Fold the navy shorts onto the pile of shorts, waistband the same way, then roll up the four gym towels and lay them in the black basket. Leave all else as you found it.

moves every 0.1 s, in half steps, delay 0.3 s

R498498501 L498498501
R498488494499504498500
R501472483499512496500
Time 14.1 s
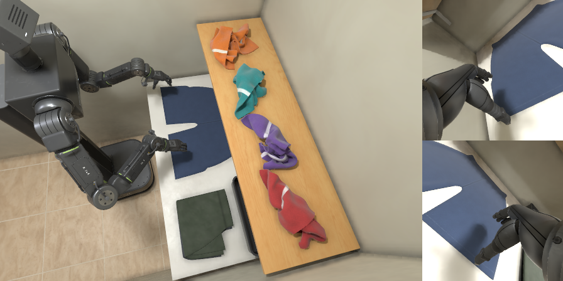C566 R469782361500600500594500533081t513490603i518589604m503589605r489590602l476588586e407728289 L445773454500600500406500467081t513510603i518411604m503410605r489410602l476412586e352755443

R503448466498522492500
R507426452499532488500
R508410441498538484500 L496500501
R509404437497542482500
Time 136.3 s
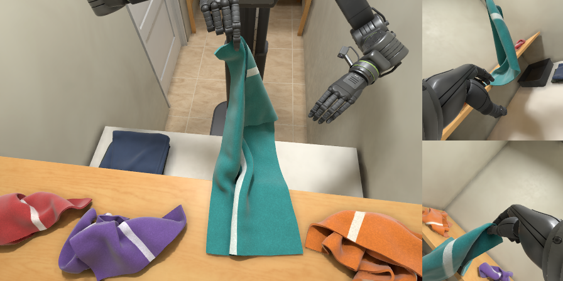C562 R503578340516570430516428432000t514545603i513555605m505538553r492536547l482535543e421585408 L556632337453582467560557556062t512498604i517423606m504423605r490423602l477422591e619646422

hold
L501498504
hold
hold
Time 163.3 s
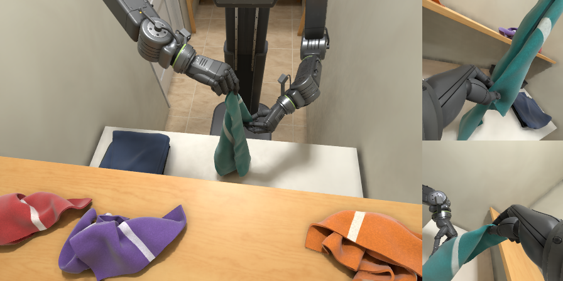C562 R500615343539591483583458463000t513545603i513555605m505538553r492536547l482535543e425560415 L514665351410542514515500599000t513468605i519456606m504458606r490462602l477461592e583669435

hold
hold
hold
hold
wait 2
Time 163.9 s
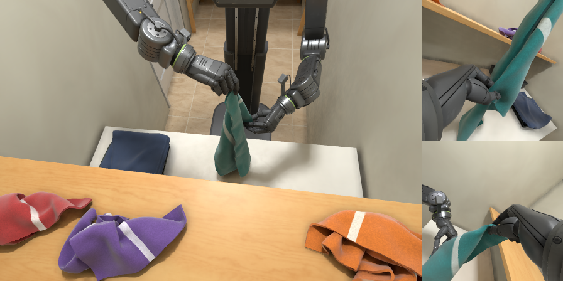C562 R500615343539591483583458463000t513545603i513555605m505538553r492536547l482535543e425560415 L514665351410542514515500599000t513468605i519456606m504458606r490462602l477461592e583669435

hold
R496498505499506498500 L508492501496498495500
R490500507499512498500 L520484500493496490500
R482500509498522497500 L532474499488494484500
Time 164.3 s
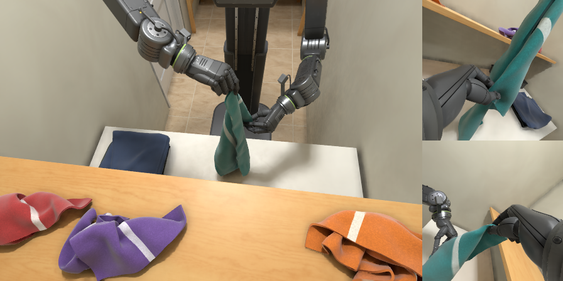C562 R500615343539591483583458463000t513545603i513555605m505538553r492536547l482535543e425560415 L514665351410542514515500599000t513468605i519456606m504458606r490462602l477461592e583669435

R476500511498528497500 L540464497484492479500
R471500512496532495500 L543458497482490476500
R471500512496534495500 L545454496483488475500
R471502512496534495500 L542452496483488475500
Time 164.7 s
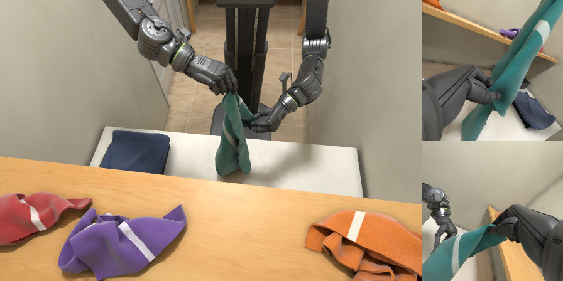C562 R499615344539590481580457459000t513545603i513555605m505538553r492536547l482535543e423560417 L516663351412546511514503599000t513468605i519456606m504457606r490462602l477461592e584669435

R474502512496534495500 L538450494482488473500
R474502512498534497500 L531450494481490475500
R474502512496536498500 L525448496481490475500
R475502514496536498500 L518448497481490475500
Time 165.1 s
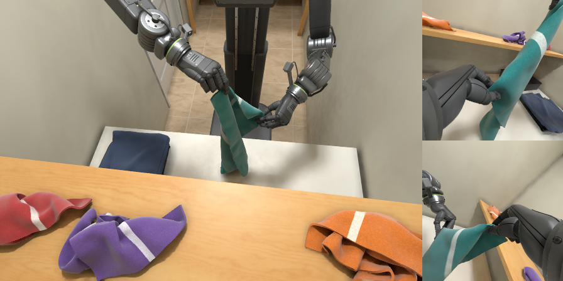C562 R494615345537589472570454446000t513545603i513555605m505538553r492536547l482535543e417560422 L523657349419558501509510599000t513468604i519456606m504457606r490462602l477461592e588668434

R478502514495536496500 L512446496481490475500
R480502513495534496500 L506448495479492476500
R480504513492534496500 L502448496477494477500
R481504512493534498500 L500448497475496477500
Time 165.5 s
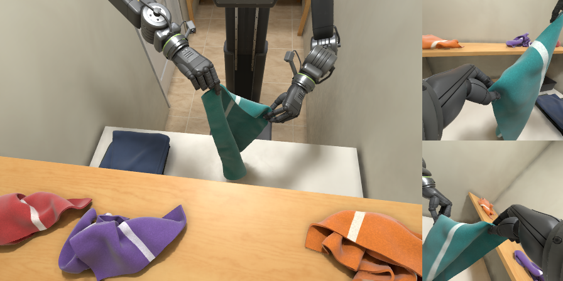C562 R489616346532588464558452434000t513545603i513554605m505538553r492536547l482535543e413561426 L528649348428569490505520598000t513467604i519456606m504457606r490462602l477461592e591666431

R481504512493534498500 L500448497475496477500
R484502512493534498500 L500446497473496478500
R484504512492534499500 L500446497473496478500i496527485
R484504512490536497500 L499444496473496478500
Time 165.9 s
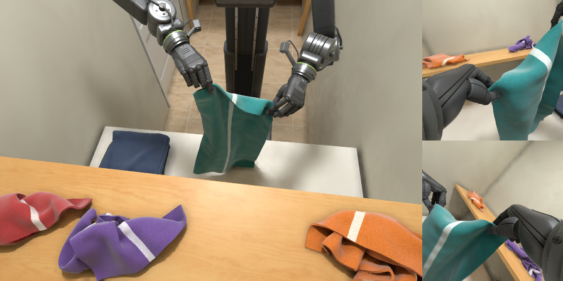C562 R486617347526586455543448426000t514545603i513554605m505538553r492536547l482535543e409564428 L529641346439576478505531595000t513467604i519456606m504457606r490462602l477461592e590664426

R484504512490536497500 L499444496475496477500
R486504511492536496500 L499442496475496477500
R487504512493534498500e514504479 L499442496475496477500
R488506511493532498500e522498476 L499444496477496480500
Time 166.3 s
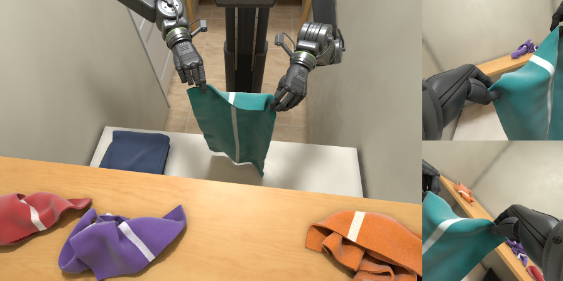C562 R483617349517583447528445422000t514545603i513555605m505538553r492536547l482535543e408567428 L529633345449579465507544589000t513467604i518456606m504457606r490462602l477461592e590662420

R490504510494528499500e520498477 L499450496478498481500
R492504509494524499500e517500480 L500458497482498486500
R493502508496518501500 L499468498487498490500
L500480500492500493500
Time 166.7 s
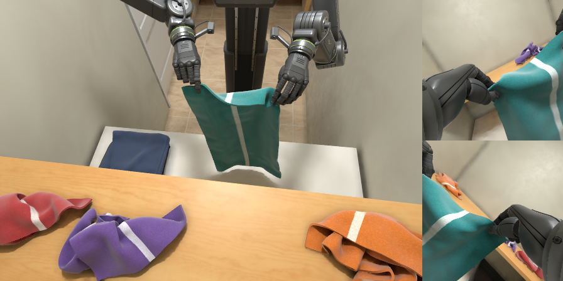C562 R480618350508581441512441420000t514546603i513555605m505538553r492536547l482535543e410568425 L529624343461579453512555583000t513467604i518456606m504457606r490462602l477461592e590658414

hold
hold
hold
R502498503
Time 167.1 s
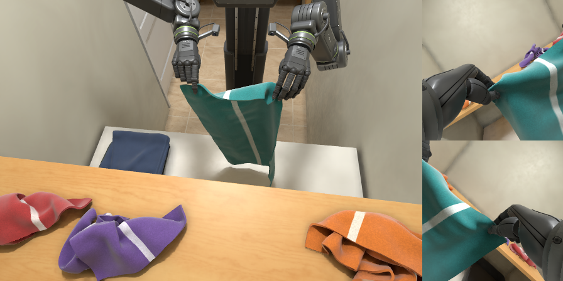C562 R478619351502579439503439421000t514546603i513555605m505538553r492536547l482535543e412568422 L529618342466578447515560578000t514467604i518456606m504458606r490462602l477461592e589656410

hold
R504498502
R504498502
hold
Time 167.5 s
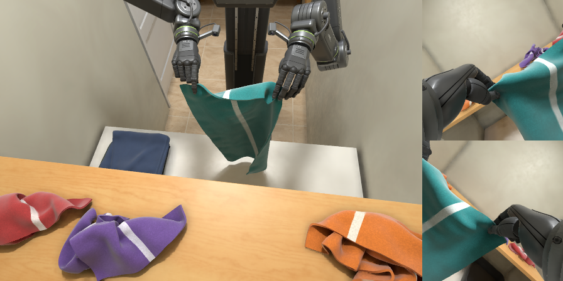C562 R478619351501579439502439421000t514546603i513555605m505538553r492536547l482535543e412568422 L529618342467578446516561578000t514467604i518456606m504458606r490462602l477461592e589656410

hold
hold
hold
hold
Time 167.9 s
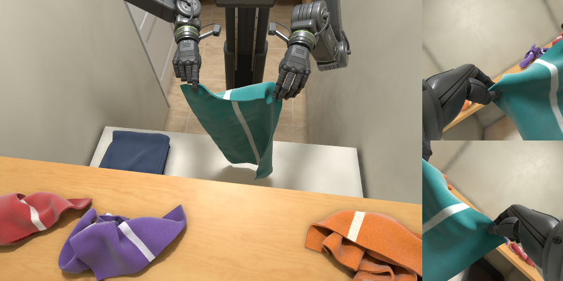C562 R479619351501579439502439421000t514546603i513555605m505538553r492536547l482535543e413568422 L529618342467578446516561578000t514467604i518456606m504458606r490462602l477461592e589656410

hold
hold
hold
hold
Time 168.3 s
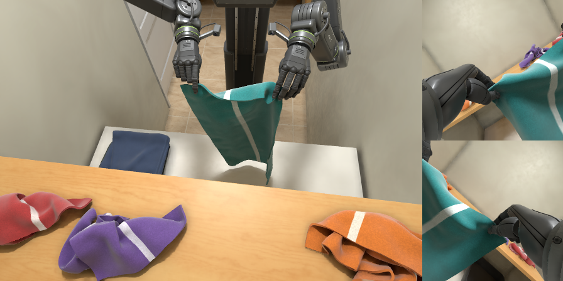C562 R479619351501579439502439421000t514546603i513555605m505538553r492536547l482535543e413568422 L529618342467578446516561578000t514467604i518456606m504458606r490462602l477461592e589656410

hold
hold
hold
hold
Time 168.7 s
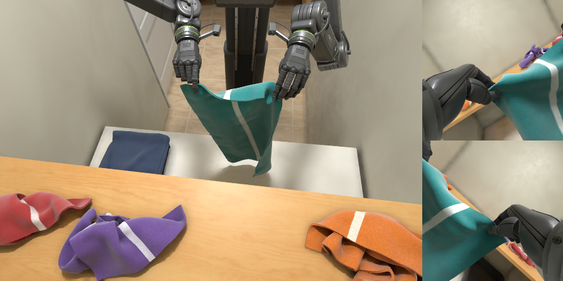C562 R479619351501579439502439421000t514546603i513555605m505538553r492536547l482535543e413568422 L529618342467578446516561578000t514467604i518456606m504458606r490462602l477461592e589656410

hold
hold
hold
hold
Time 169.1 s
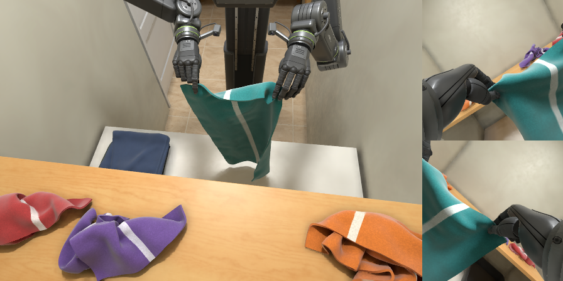C562 R479619351501579439502439421000t514546603i513555605m505538553r492536547l482535543e413568422 L529618342467578446516561578000t514467604i518456606m504458606r490462602l477461592e589656410

hold
hold
hold
hold
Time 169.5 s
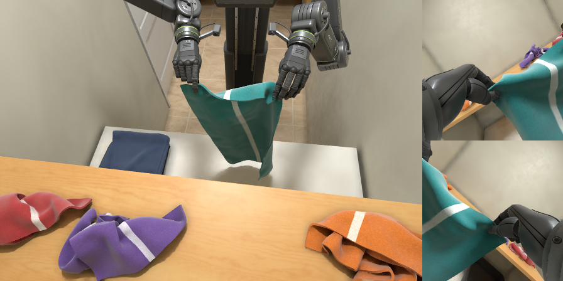C562 R479619351501579439502439421000t514546603i513555605m505538553r492536547l482535543e413568422 L529618342467578446516561578000t514467604i518456606m504458606r490462602l477461592e589656410

hold
hold
hold
hold
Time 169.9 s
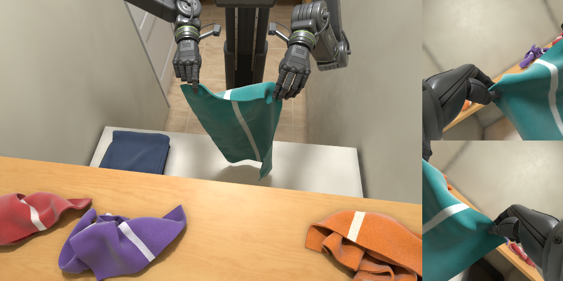C562 R479619351501579439502439421000t514546603i513555605m505538553r492536547l482535543e413568422 L529618342467578446516561578000t514467604i518456606m504458606r490462602l477461592e589656410

hold
hold
hold
hold
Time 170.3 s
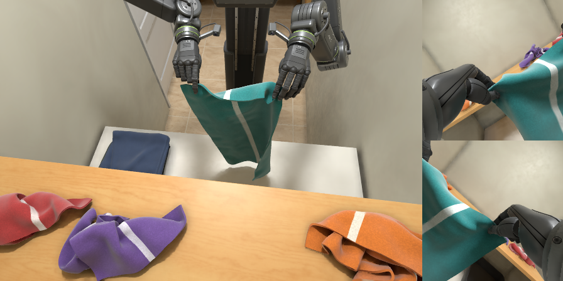C562 R479619351501579439502439421000t514546603i513555605m505538553r492536547l482535543e413568422 L529618342467578446516561578000t514467604i518456606m504458606r490462602l477461592e589656410

hold
hold
hold
hold
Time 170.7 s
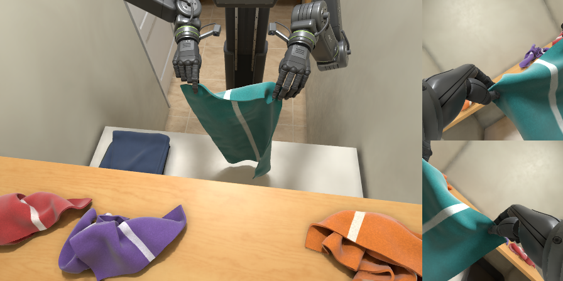C562 R479619351501579439502439421000t514546603i513555605m505538553r492536547l482535543e413568422 L529618342467578446516561578000t514467604i518456606m504458606r490462602l477461592e589656410

hold
hold
B499500499
B493501499
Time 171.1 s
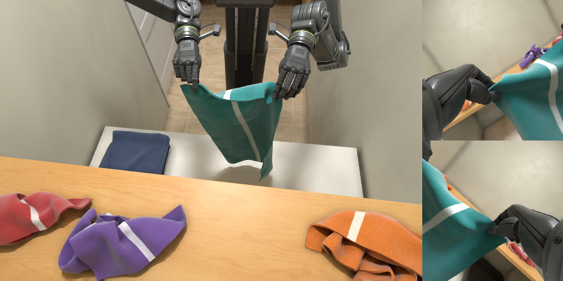C562 R479619351501579439502439421000t514546603i513555605m505538553r492536547l482535543e413568422 L529618342467578446516561578000t514467604i518456606m504458606r490462602l477461592e589656410

B481503500
R504496509499502498500 B467505500
B455507500
B446508500
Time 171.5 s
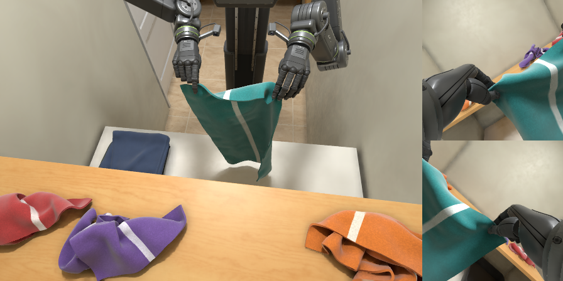C562 R479619351501579439502439421000t514546603i513555605m505538553r492536547l482535543e413568423 L529618342467578447516560578000t514467604i518456606m504458606r490462602l477461592e590656411

B439509500
R500500500 B436509499
B437509499
B441509499
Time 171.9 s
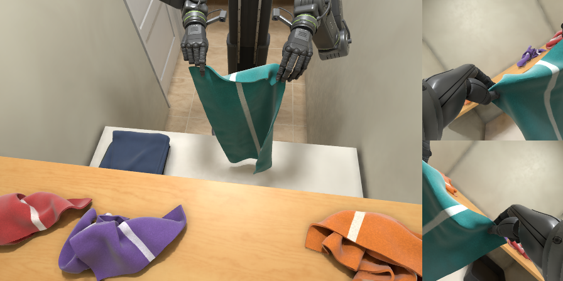C562 R484618368501579439501439421000t514546603i513555605m505538553r492536547l482535543e418568439 L534618360467578446516561578000t514467604i518456606m504458606r490462602l477461592e595656427

B449508500
B459506500
B471504500
B485502500
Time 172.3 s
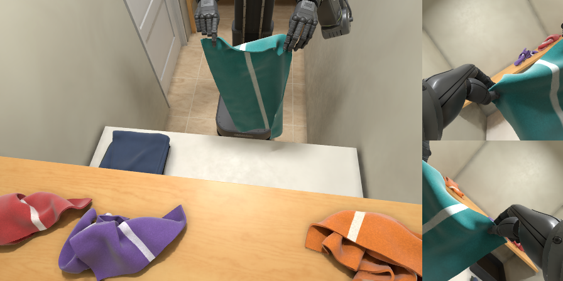C562 R491618393501579438501438421000t514546603i513555605m505538553r492536547l482535543e426568464 L542618385467578446516561578000t514467604i518456606m504458606r490462602l477461592e602656452

hold
hold
hold
hold
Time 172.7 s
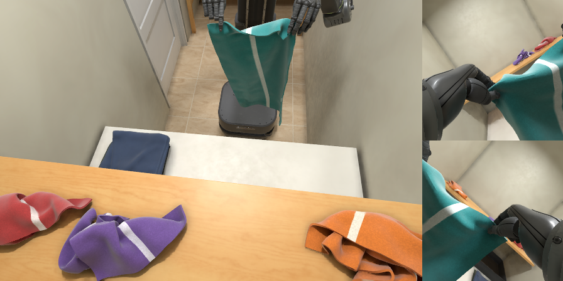C562 R496618407501579438501438421000t514546603i513555605m505538553r492536547l482535543e430568476 L546618398466577446516561578000t514466604i518456606m504458606r490462602l477461592e606656464

hold
hold
hold
hold
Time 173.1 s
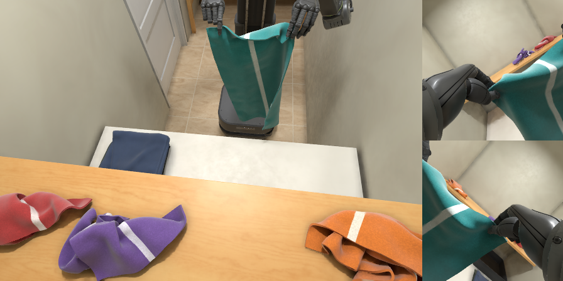C562 R495619404501579439501439421000t514546603i513555605m505538553r492536547l482535543e429568476 L545619396467578447516560578000t514466604i518456606m504458606r490462602l477461592e606656464

hold
hold
hold
hold
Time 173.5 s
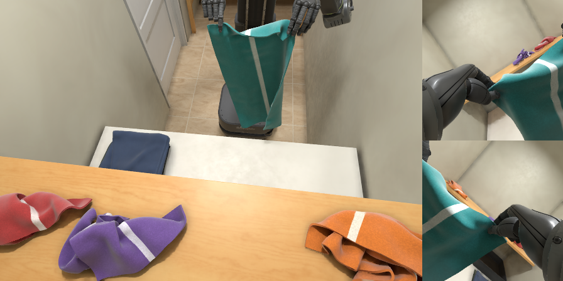C562 R495618406501579439501439421000t514546603i513555605m505538553r492536547l482535543e429568476 L546618397467578446516561578000t514466604i518456606m504458606r490462602l477461592e606656464

hold
hold
hold
R500516503503500500500 L501516504502500499500
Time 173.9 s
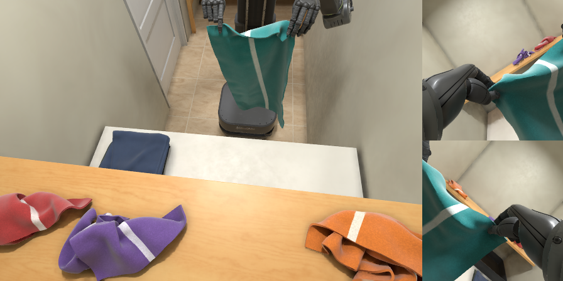C562 R495619405501579439501439421000t514546603i513555605m505538553r492536547l482535543e429568476 L545618397467578446516561578000t514466604i518456606m504458606r490462602l477461592e606656464

R500532507507500500500 L504534509505498496500
R502558509513500500500 L505560514510498493500
R500574510516500501500e509528478 L506578515513496490500
R500586507518500501500e511530474 L506590515516496491500
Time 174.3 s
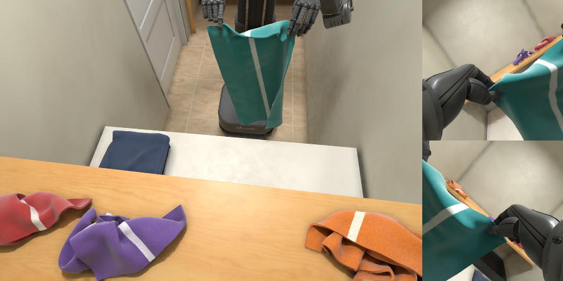C562 R495619405501579439501439421000t514546603i513555605m505538553r492536547l482535543e429569476 L545619397467578447516560578000t514466604i518456606m504458606r490462602l477461592e606656464

R499590506521500501500e513530475 L507596512516496491500
R498594504521500501500e509540476 L506598511517496490500
R498594504521500501500e500558480 L506600508516496488500
R497592502521500501500 L504600505516496488500
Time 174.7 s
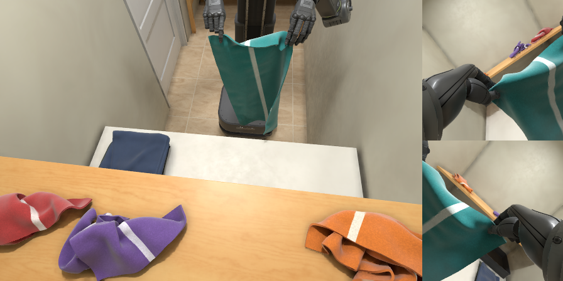C562 R495630406501584445501445416000t514546603i513555605m505538553r492536547l482535543e430573473 L546630399471582451517555582000t514466604i518456606m504458606r490462602l477461592e608659470

R497592502523500500500e499570486 L502598503516496488500
R497592500520500500500e500570487 L500598503517496490500
R496592495517500500500e503568488 L500598500517496490500
R495592486513500500500e514556482 L499598496516498491500
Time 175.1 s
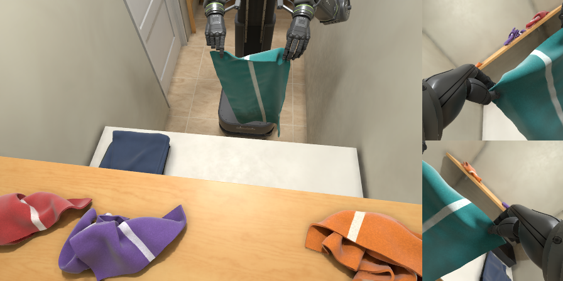C562 R495645407500590455502455411000t514546603i513555605m505538553r492536547l482535543e431581470 L547646400477588458518546587000t514467604i518456606m504458606r490462602l477461592e610662478

R496590478513500500500 L499598488513500490500
R494588469511500502500 L499596478513500490500
R495586461510500500500 L497594470511500492500
R493582455510500500500 L494588459511500492500
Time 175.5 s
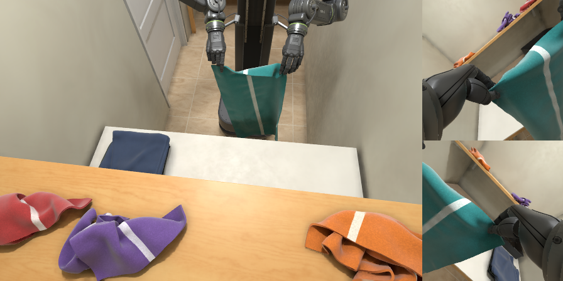C562 R494661406501594465502465406000t514546603i513555605m505538553r492536547l482535543e431591468 L547662400483592466519537591000t514467604i518456606m504458606r490462602l477461592e610664482

R494580449510500500500e530558483 L494586452510500493500
R493576445510500500500 L493582448510500493500
R492574440510500500500 L492578443510502493500
R492570436510500500500 L490576440510502493500
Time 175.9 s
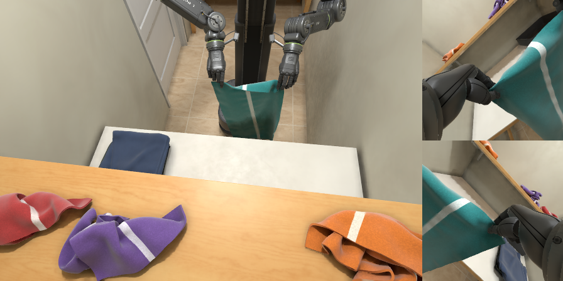C562 R493675400500596471502471404000t514546603i513555605m505538553r492536547l482535543e435599464 L547678395488595472521530593000t514467604i518456606m504458606r490462602l477461592e608665482

R492566436508500501500 L492572436510500493500
R493558438507500500500 L491564439508500494500
R492552443507500500500e556530478 L492556443506500495500
R493538455e550522480 L493542455505500496500
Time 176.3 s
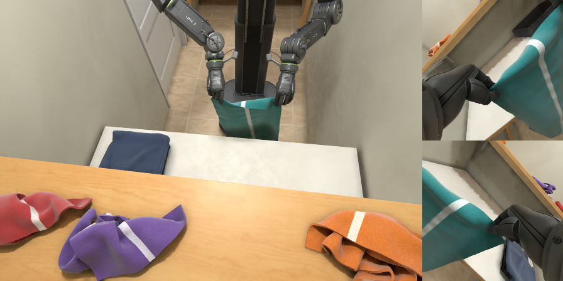C562 R492688391500597477502477403000t514546603i513555605m505538553r492536547l482535543e441607461 L546692386492597477523524594000t514467604i518456606m504458606r490462602l477461592e602664476

R496526465503500500500 L495528466503500498500
R498514481 L495514481
R498506491
L499500498
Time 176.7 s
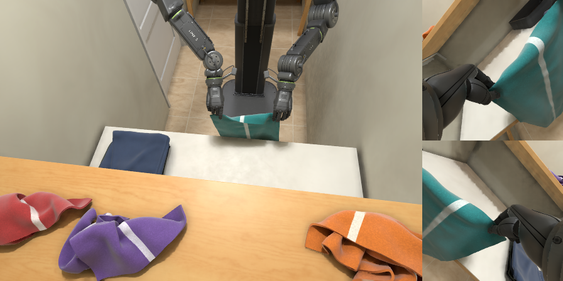C562 R490697381501598482502482402000t514546603i513555605m505538553r492536547l482535543e449612457 L544702377495598482523519595000t514467604i518456606m504458606r490462602l477461592e596661469

hold
hold
hold
hold
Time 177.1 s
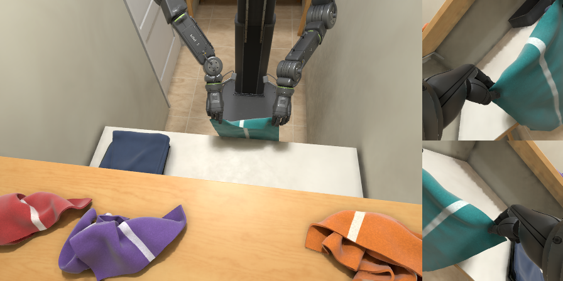C562 R490699378501598483502483402000t514546603i513555605m505538553r492536547l482535543e452613456 L544704374496598483523518596000t514467604i518456606m504458606r490462602l477461592e593660467

hold
L501498502
hold
hold
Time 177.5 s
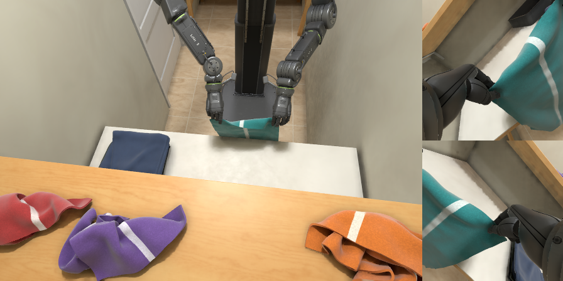C562 R490699378500598482502482402000t514546603i513555605m505538553r492536547l482535543e452614456 L544704374496598483523518596000t514467604i518456606m504458606r490462602l477461592e593660467

hold
hold
hold
L501498502502500499500
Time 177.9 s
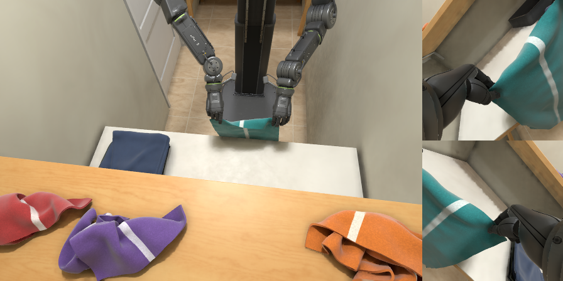C562 R490699378500598482502482402000t514546603i513555605m505538553r492536547l482535543e452614456 L544704374496598483523518596000t514467604i518456606m504458606r490462602l477461592e593660467

hold
hold
hold
hold
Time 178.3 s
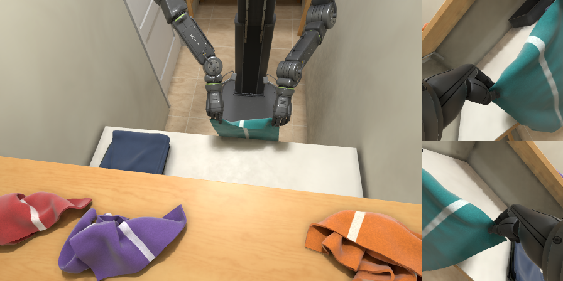C562 R490699378500598482502482402000t514546603i513555605m505538553r492536547l482535543e452614456 L544704374496598483523518596000t514467604i518456606m504458606r490462602l477461592e593660466

hold
hold
hold
hold
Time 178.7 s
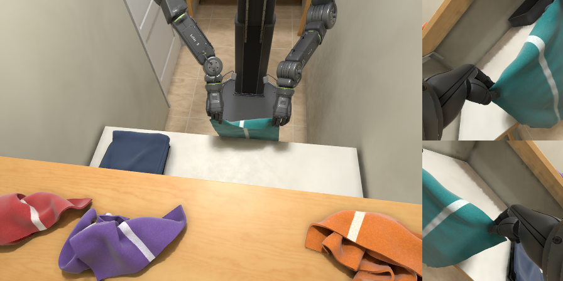C562 R490699378500598482502482402000t514546603i513555605m505538553r492536547l482535543e452614456 L544704374496599483523517596000t514467604i518456606m504458606r490462602l477461592e593660466

hold
hold
hold
hold
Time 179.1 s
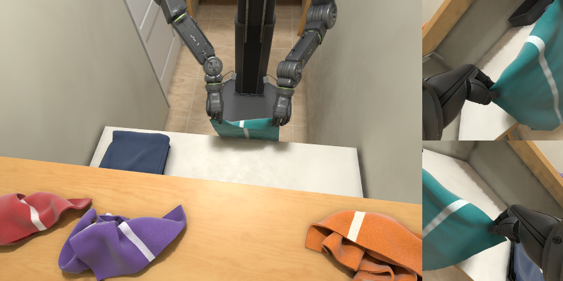C562 R490699378500598482502482402000t514546603i513555605m505538553r492536547l482535543e452614456 L544704374496599483523517596000t514467604i518456606m504458606r490462602l477461592e593660466

hold
hold
hold
hold
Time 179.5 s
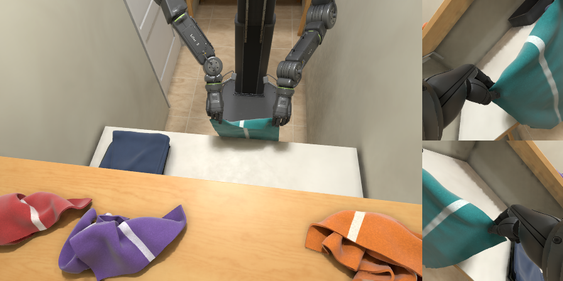C562 R490699378500598482502482402000t514546603i513555605m505538553r492536547l482535543e452614456 L544704374496599483523517596000t514467604i518456606m504458606r490462602l477461592e593660466

hold
hold
hold
hold
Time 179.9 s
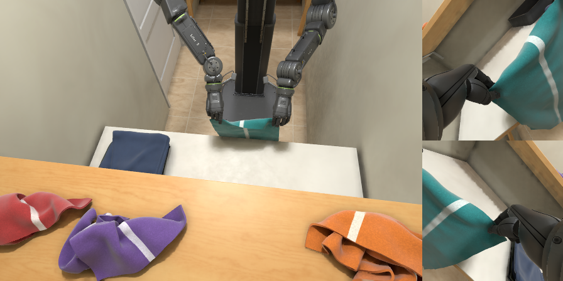C562 R490699378500598482502482402000t514546603i513555605m505538553r492536547l482535543e452614456 L544704374496599483523517596000t514467604i518456606m504458606r490462602l477461592e593660466

hold
hold
hold
hold
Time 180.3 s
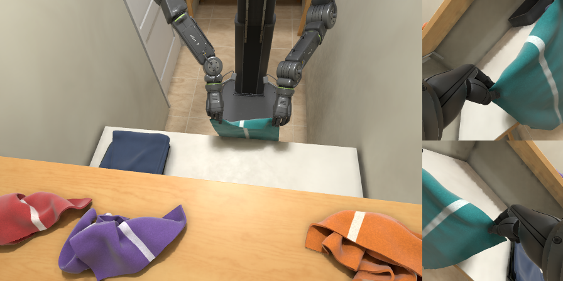C562 R490699378500598482502482402000t514546603i513555605m505538553r492536547l482535543e452614456 L544704374496599483523517596000t514467604i518456606m504458606r490462602l477461592e593660466

hold
R502498503e498512504
Re488534514
Re479556529
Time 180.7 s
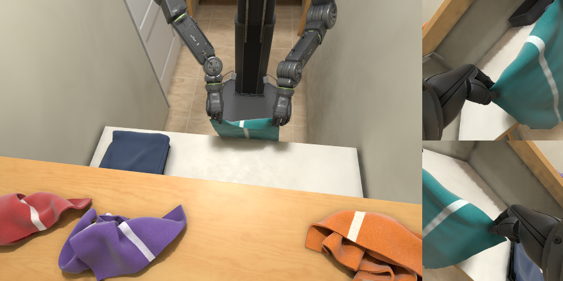C562 R490699378500598482502482402000t514546603i513555605m505538553r492536547l482535543e452614456 L544704374496599483523517596000t514467604i518456606m504458606r490462602l477461592e593660466

Re478572537
Re481578542
R497498502e490580543
Re501582544
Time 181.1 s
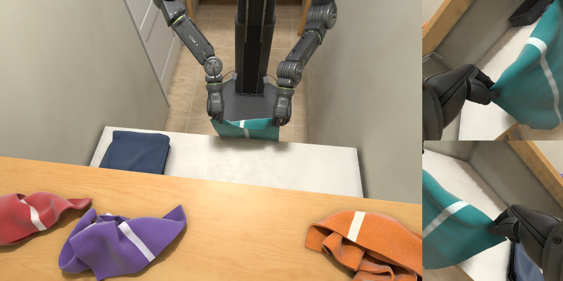C562 R491699378500598483502483402000t514546603i513555605m505538553r492536547l482535543e451617458 L544704374496599483523517596000t514467604i518456606m504458606r490462602l477461592e593660466

Re509582546
Re518580544
Re528578544
Re537576542
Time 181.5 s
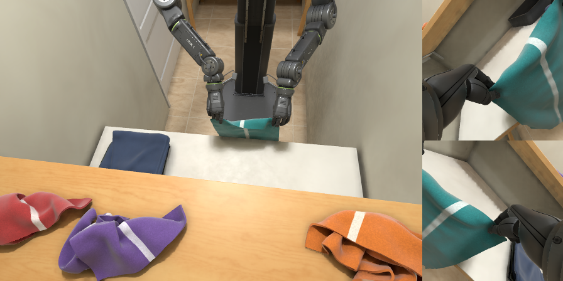C562 R491699378500599483502483402000t514546603i513555605m505538553r492536547l482535543e448630465 L544704374496599483523517596000t514467604i518456606m504458606r490462602l477461592e593660466

Re547574542
Re556572540
Re566566538
Re574558534
